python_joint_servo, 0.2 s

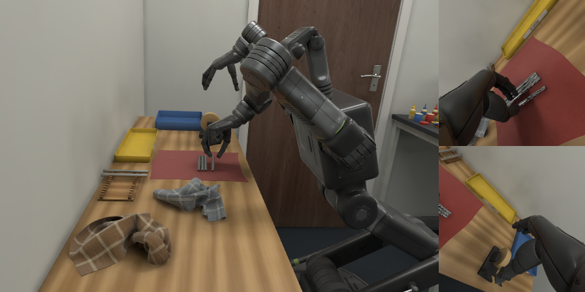R joints 150 54 -78 123 -82 109 -117, 413 -226 1023, 0 -17 -98, 100 0 0, 96, tips 15 -12 123, 21 106 124, 4 106 125, -13 107 122, -28 104 102. L joints 148 8 -107 124 78 -85 109, 443 -3 842, 14 20 -97, -99 6 -13, 15, tips 14 -32 125, 24 -62 126, 6 -61 125, -10 -42 60, -22 -40 54. Torso joints 98. Base. Camera 539 1079 1231, -10 -94 -32, -100 8 6
right.servo_j([2.626, 0.943, -1.368, 2.141, -1.434, 1.901, -2.041])
right.gripper.move(0.096)
right.move_thumb(0.015, -0.012, 0.123)
right.move_index(0.021, 0.106, 0.124)
right.move_middle(0.004, 0.106, 0.125)
right.move_ring(-0.013, 0.107, 0.122)
right.move_little(-0.028, 0.104, 0.102)
left.servo_j([2.578, 0.132, -1.868, 2.167, 1.368, -1.487, 1.900])
left.gripper.move(0.015)
left.move_thumb(0.014, -0.032, 0.125)
left.move_index(0.024, -0.062, 0.126)
left.move_middle(0.006, -0.061, 0.125)
left.move_ring(-0.010, -0.042, 0.060)
left.move_little(-0.022, -0.040, 0.054)
torso.move(0.098)
base.move(0.000, 0.000, 0.000)

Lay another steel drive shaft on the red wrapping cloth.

left.servo_j([2.589, 0.141, -1.853, 2.161, 1.386, -1.493, 1.880])
left.move_thumb(0.015, -0.032, 0.125)
left.move_ring(-0.010, -0.040, 0.064)
left.move_little(-0.021, -0.039, 0.059)
